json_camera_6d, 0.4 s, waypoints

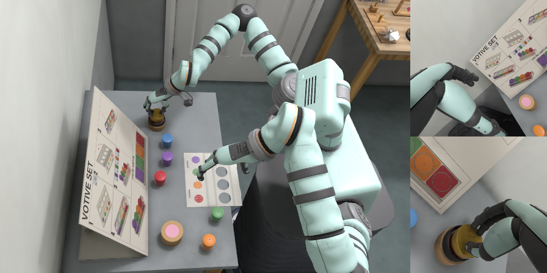R -168 -85 1282, -12 58 81, -99 1 -15, 18, tips 11 25 103, 20 56 104, 5 55 104. L 41 77 801, -12 58 81, 98 -5 18, 81, tips 13 10 103, 18 -89 104, 3 -90 105. Camera 1881, 12 -58 -81
{"right": {"position": [-0.168, -0.085, 1.282], "rotation": [0.091, 0.816, -0.570, -0.989, 0.008, -0.147], "gripper": 0.018, "thumb": [0.011, 0.025, 0.103], "index": [0.020, 0.056, 0.104], "middle": [0.005, 0.055, 0.104]}, "left": {"position": [0.041, 0.077, 0.801], "rotation": [-0.140, -0.816, 0.561, 0.983, -0.047, 0.177], "gripper": 0.081, "thumb": [0.013, 0.010, 0.103], "index": [0.018, -0.089, 0.104], "middle": [0.003, -0.090, 0.105]}}

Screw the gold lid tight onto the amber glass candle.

{"right": {"position": [-0.168, -0.079, 1.292], "rotation": [-0.620, 0.598, -0.508, -0.777, -0.557, 0.292], "gripper": 0.022, "thumb": [0.013, 0.023, 0.104], "index": [0.020, 0.057, 0.106], "middle": [0.005, 0.056, 0.105]}, "left": {"position": [0.039, 0.076, 0.802], "rotation": [-0.140, -0.815, 0.562, 0.983, -0.047, 0.177], "gripper": 0.081, "thumb": [0.013, 0.010, 0.103], "index": [0.018, -0.089, 0.104], "middle": [0.003, -0.090, 0.105]}}
